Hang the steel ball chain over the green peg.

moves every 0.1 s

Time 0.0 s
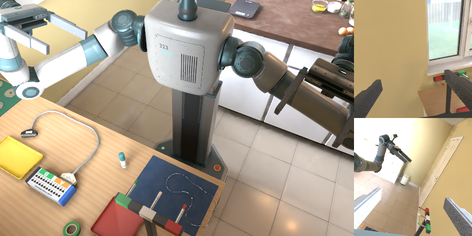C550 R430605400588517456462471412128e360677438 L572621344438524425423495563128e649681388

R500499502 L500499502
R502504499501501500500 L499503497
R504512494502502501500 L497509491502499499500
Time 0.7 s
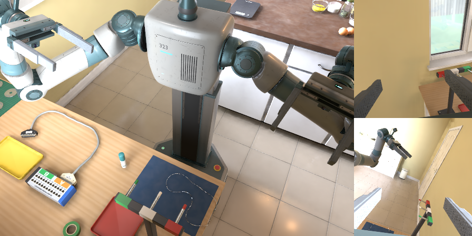C550 R434616393584523452457475413128e361682440 L569630335440531426421495562128e649684388

R523559468510510505500e510526501 L480551460508497495500
R525561469511510506490 L476554462509496494490
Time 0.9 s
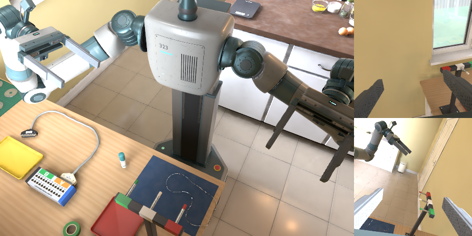C550 R438625387581528449453479414122e362686440 L566638328442536427420494560122e648685389

R525562471511510506500 L473556467509496494500
R526563472511510506488 L472557472509496494488e501491497
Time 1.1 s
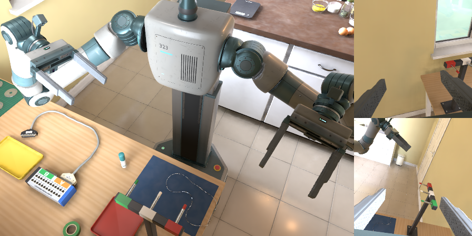C550 R442635382577534446449483416112e364690440 L562647322445542428419494558112e649684389

R526564474511510506500 L471557477509497494500e501490494
R527564476511510506488 L470557481509497494488e498488489
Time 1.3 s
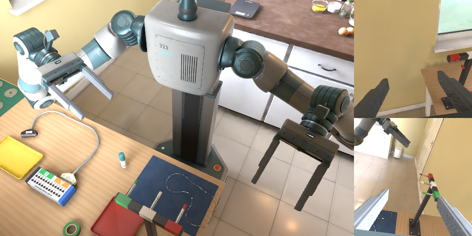C550 R447646377573540444445486418100e366693440 L557656317448548429417493556100e649683388

R527565478511511506500 L470558485509497494500e493491484
R527565480511511506489 L470558490509496494489e485502478
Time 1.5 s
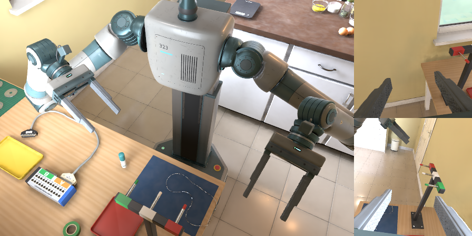C550 R451657373568546443441489420088e369697438 L552666314451553431416493554088e648681386

R528566483511511507500 L470558495509496494500e476514474
R527566485511511507487 L469557500510497494487e468525472
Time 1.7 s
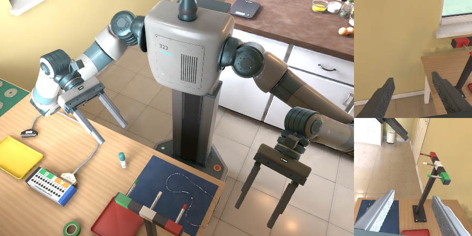C550 R456668369563552442436492423077e372701437 L548676313455558433415493552077e645682382

R528567488511511507500 L468558504510497494500e462530472
R527567491512511506487 L468558507510497494487e460534475
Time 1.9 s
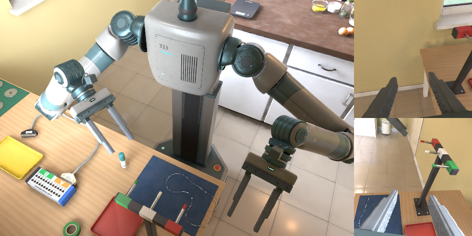C550 R460679367557558442432495427064e376705435 L543686313458564435414493550064e640687378

R527567494512512506500 L468559511510496493500e459536477
R527567497512512507487 L469559515511496493487e458536480
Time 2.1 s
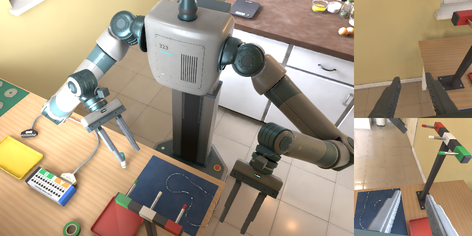C550 R465690365552564443427497431051e381709433 L537696314462569438412494548051e633693374

R527568500512512507500 L469559518511496493500e458536484
R526568503513512507491 L470559521511496493491e458536488
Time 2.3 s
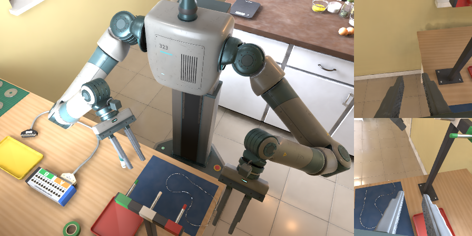C550 R469701365545570444423499436038e387714431 L532705316466574442411494545038e627699371

R525568507513513507500e529522494 L471561525511496493500e458537492
R524568510513513508500e522513493 L472561529512496493500e459536496
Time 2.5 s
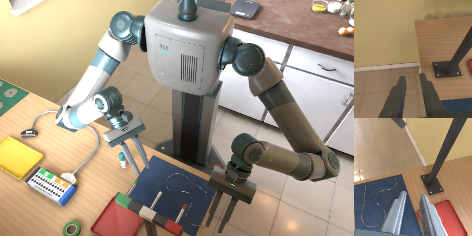C550 R474713365539575447419501442029e392718430 L528716320470579446410495543029e620705370

R522568514514513508500e515505492 L473561533512496492500e460537499
R519567518514513508500e511500490 L475560536512496492500e467526499
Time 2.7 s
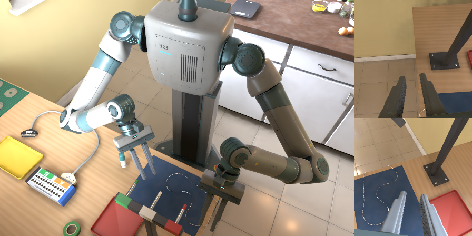C550 R478724367531581450414501448029e395720429 L523726325475583451409496540029e613710370

R517566521514513508500e506494487 L478560540512496492500e472521499
R514565524514513508500e504489484 L481559542513496492500e478513497
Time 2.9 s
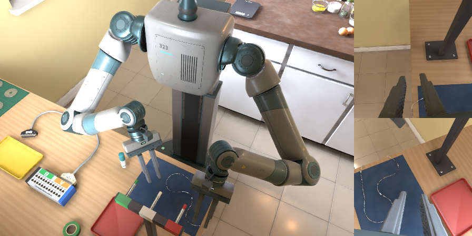C550 R481735370524586455411501455029e397719427 L520736331480587456408498538029e609714370

R513562524513512507500e507494486 L482558542511497493500e480514500
R516558521510509505500e515506494 L481555539509497495500
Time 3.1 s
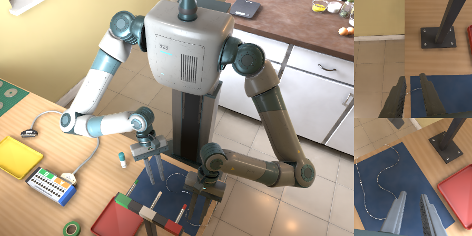C550 R483746373517590460408500462029e398718425 L517746337484591462407499536029e605716370

R518551517507506503500 L481550534506498497500
R519544512 L482544529
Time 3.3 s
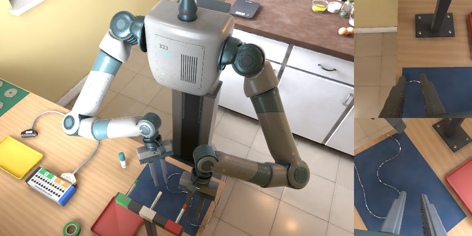C550 R486755376513592464406500466029e401720424 L514755343487593465406500534029e602720371

R515534508 L485535523
R511526505 L489527517
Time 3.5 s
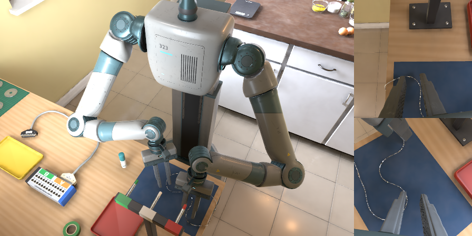C550 R489762377512593465406500467029e404723426 L511761347488593466406500534029e600724374

R506517503 L493518511
hold
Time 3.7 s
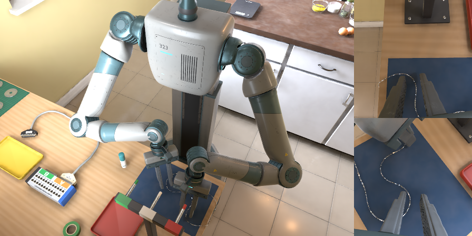C550 R490765378512593465406500467029e405725427 L510765349488593466406500534029e599726375

hold
hold
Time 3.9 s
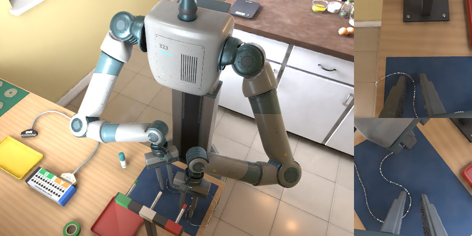C550 R490766378512593465406500467029e405725427 L509766350488593466406500534029e599726376

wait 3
R500498502 L500498502
hold
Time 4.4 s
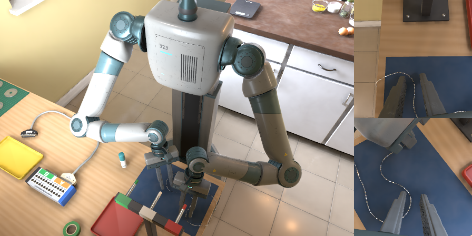C550 R490766378512593465406500467029e405725427 L509766350487593466406500534029e599726376

L499498502
hold
hold
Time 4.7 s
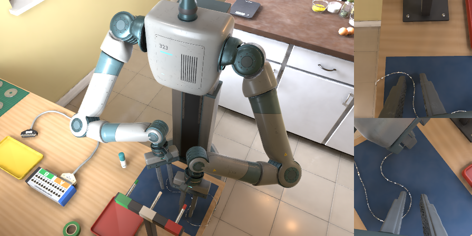C550 R491766378512593465406500467029e405725427 L509766350487593466406500534029e599726376

hold
hold
R500501502 L500500502
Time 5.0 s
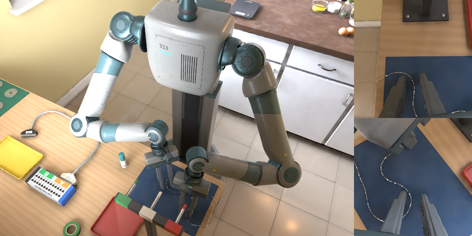C550 R491766378512593465406500467029e405725427 L509766350487593466406500534029e599726376

R500503502 L501502502
R500505502 L501505503
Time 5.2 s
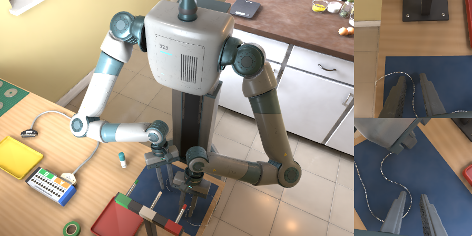C550 R491766378512593465406500467029e405726428 L509766350487593466406500534029e599726376

R500506502 L501506503500500499500
R500506502 L501506503
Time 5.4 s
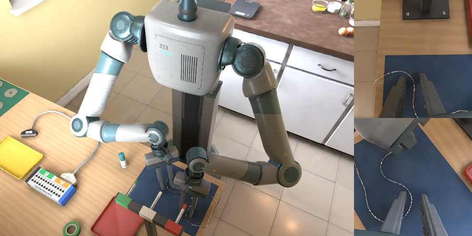C550 R491768378512593465406500467029e405726428 L510768350488593467406500534029e599726376

R500506503 L501506503
R500506502 L501506503
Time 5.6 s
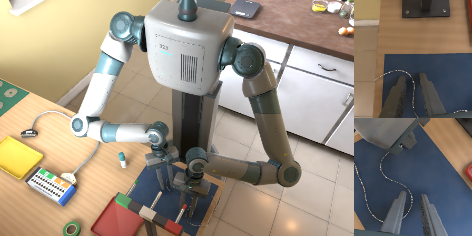C550 R491769379512593465406500467029e405726429 L510769351488594467406500534029e599727377

R500507502 L501507502
R500507501 L501507501
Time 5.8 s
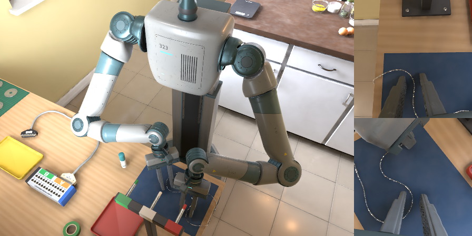C550 R491770379512593465406500467029e405727429 L510770351488593466406500534029e600727377

R499507501 L500507501
R499506501 L500507501
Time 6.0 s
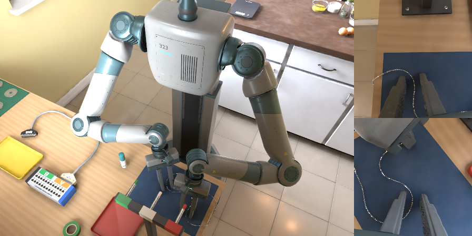C550 R491771379512593465406500467029e405727430 L510771351488593466406500534029e600727378

R500506501 L500507501
R500507501 L500506501
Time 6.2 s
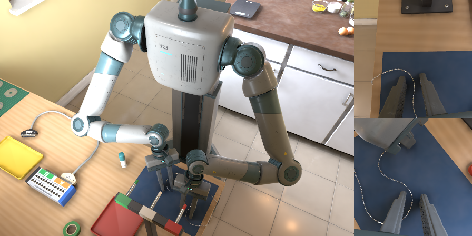C550 R491772379512593465406500467029e405728430 L510772351488593466406500534029e600727378

R500499501 L500499501
hold
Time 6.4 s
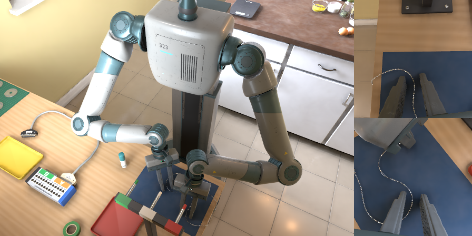C550 R491772379512593465406500467029e405728431 L510772351488593466406500534029e601727378

hold
hold
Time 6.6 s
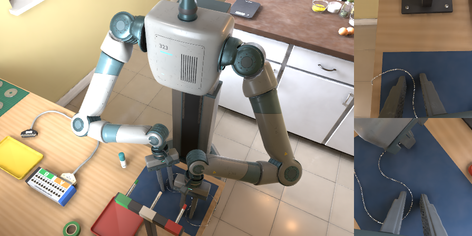C550 R491772379512593465406500467029e405728430 L510772351488593467406500534029e601727378

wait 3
R500500501 L499500501
R500501501500500500471 L499500501500500500471
hold
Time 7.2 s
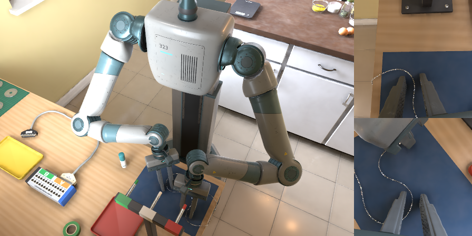C550 R491772379512593465406500467015e405728430 L510772351488593467406500534023e601727378

hold
hold
